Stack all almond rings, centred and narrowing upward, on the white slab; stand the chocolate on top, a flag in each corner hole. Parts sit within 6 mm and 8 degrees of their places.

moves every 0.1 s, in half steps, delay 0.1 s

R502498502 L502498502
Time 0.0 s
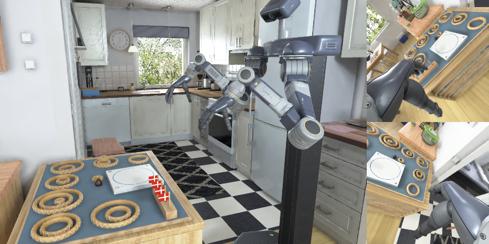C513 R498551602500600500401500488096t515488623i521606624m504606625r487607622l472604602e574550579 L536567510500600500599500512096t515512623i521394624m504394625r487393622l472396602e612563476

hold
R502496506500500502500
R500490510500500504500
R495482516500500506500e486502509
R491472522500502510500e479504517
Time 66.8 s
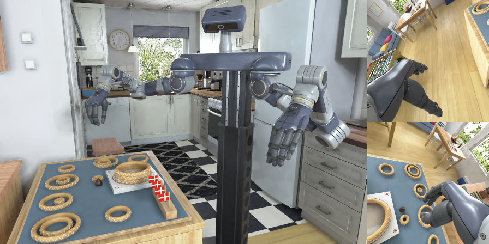C513 R413563531500600499461499408023t515528624i524566625m506565625r490540566l478539560e443540628 L572563422500600500572500569096t515512623i521394624m504394625r487393622l472396602e633563476

B499508437
B499509433
B499509430
B500509427
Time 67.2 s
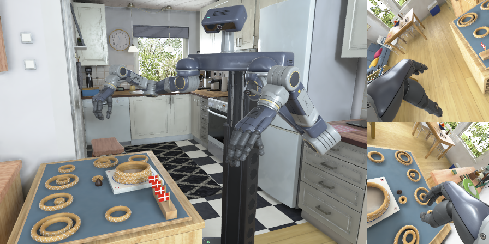C513 R411563557500600499445499417023t515528624i524566625m506565625r490540566l478539560e460540647 L547563420500600500584500554096t515512623i521394624m504394625r487393622l472396602e617563461

B500510425
B499510422
B499510420
B500510419
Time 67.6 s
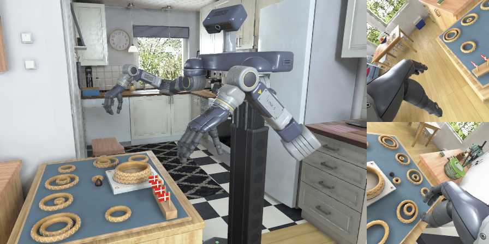C513 R416563588500600499427499431023t515528624i524566625m506565625r490540566l478539560e484540665 L516563424500600500594500533096t515512623i521394624m504394625r487393622l472396602e593563448

B500511418
B499511417
B499511416
B499510417
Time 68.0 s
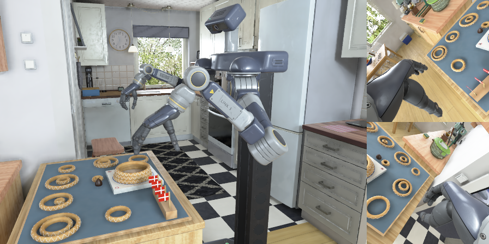C513 R431563625499600500411499455023t515528624i524566625m506565625r490540566l478539560e514540678 L481563439500600500600500505096t515512623i521394624m504394625r487393622l472396602e564563440

B500510417
B500510418
B499511419
B499510421
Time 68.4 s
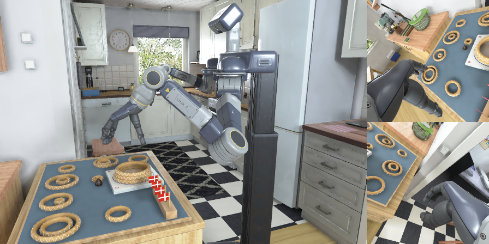C513 R453563653499600500402499479023t515528624i524566625m506565625r490540566l478539560e547540683 L453563461500600500598500479096t515512623i521394624m504394625r487393622l472396602e534563440

B499510423
B500510426
B500509428
B500508431
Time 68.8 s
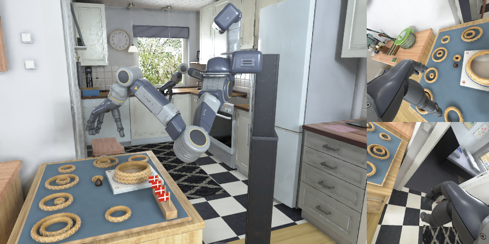C513 R480563673499600500400499503023t515528624i524566625m506565625r490540566l478539560e578540680 L434563486500600500590500457096t515512623i521394624m504394625r487393622l472396602e507563447

B499508434
B499508438
B499508442
B499507447
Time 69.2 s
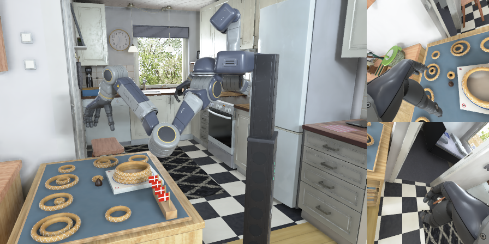C513 R505563685499600500403499524023t515528624i524566625m506565625r490540566l478539560e603540671 L422563512500600500579500439096t515512623i521394624m504394625r487393622l472396602e486563458

B500506452
B500505456
B499505461
B499505466
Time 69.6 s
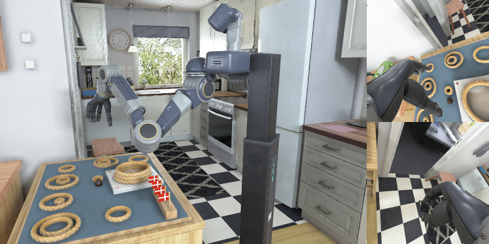C513 R526563690499600500408499539023t515528624i524566625m506565625r490540566l478539560e620540662 L417563532500600500569500428096t515512623i521394624m504394625r487393622l472396602e472563469

B500504471
B500503477
B500502483
B500501488
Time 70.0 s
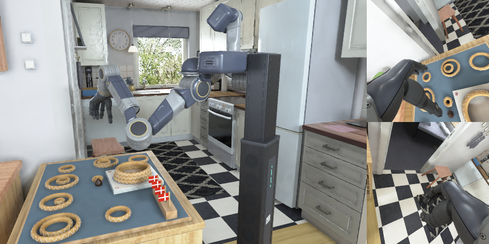C513 R538563692499600500411499546023t515528624i524566625m506565625r490540566l478539560e630540655 L416563543500600500563500422096t515512623i521394624m504394625r487393622l472396602e464563476

B500501493
hold
hold
hold
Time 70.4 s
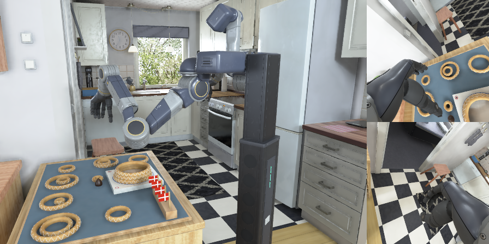C513 R542563692499600500413499549023t515528624i524566625m506565625r490540566l478539559e632540653 L415563547500600500560500420096t515512623i521394624m504394625r487393622l472396602e462563478

hold
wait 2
Li501500500r500508501l500501501
Li502500500m501500500r500538496l502520507
Li502500500m502500500r502563471l505552498
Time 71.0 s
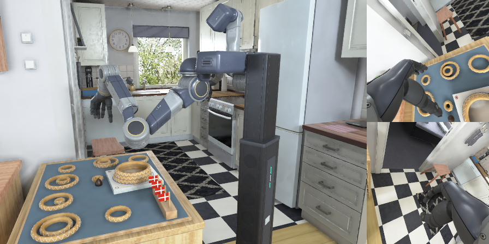C513 R542563692499600500413499549023t515528624i524566625m506565625r490540566l478539559e632540653 L415563547500600500560500420096t515512623i521394624m504394625r487395622l472396602e462563478

Lr502553450l507562471
Lr502525452l505540452
Lr501504474l502513464
Ll500500483
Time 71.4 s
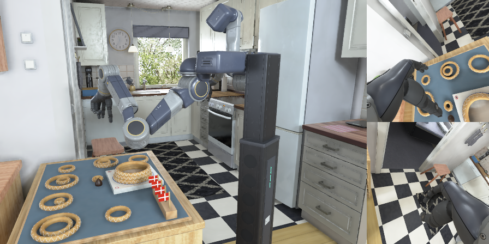C513 R542563692499600500413499549023t515528624i524566625m506565625r490540566l478539560e632540653 L415563547500600500560500420096t515512623i523394624m506394625r489460576l479462578e462563478

Lr500500498
L500502492500498500500t500492501i500511501m500508500r500500498l500499497
L497508480500496500500t500488501i500515501m500512500
L489518462500492500500t500488501i501513500m500512500
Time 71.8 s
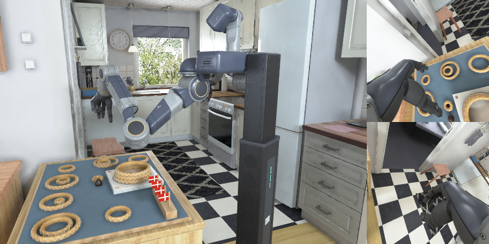C513 R542563692499600500413499549023t515528624i524566625m506565625r490540566l478539560e632540653 L415563547500600500561500420096t515510624i523398625m506396625r490460567l478462561e463563478

L482528437500486500500t500488500i501511500m500512500
L477538419500482500500t500487500i500512500m500512500l501500500
L474544409500478500500t500488500i500512500m500512500
L472548407500478502500t500488500i500512500m500512500e551526480
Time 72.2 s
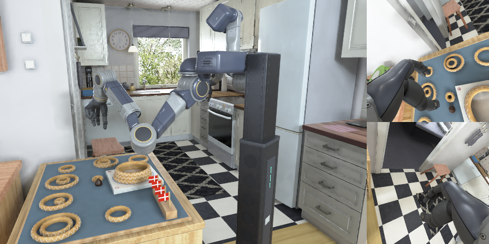C513 R542563692499600500413499549023t515528624i524566625m506565625r490540566l478539560e632540653 L411569534500600500568500427065t515494624i524416625m506412625r490460566l478461560e470568474

L472548407500478502500t500489500i500512500m500512500e547522482
L472548407500478500500t500490500i500511500m500512500e540520490
L472548409500478500500t500491500i500505500m500510500e534518493
L472550407498478500500t500495500i500503500m500505500e530518499
